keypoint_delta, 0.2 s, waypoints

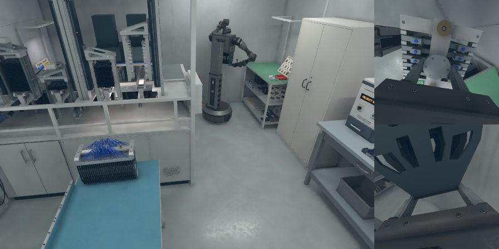R 782 1158 4073, -72 20 66, 68 1 74, 97. L 719 879 4132, -1 100 -2, 67 2 74, 62. Base. Camera 1252, 0 51 86, 100 1 0

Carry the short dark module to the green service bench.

R499500498508499507494499492 L500491497494500494507501508 B497500434
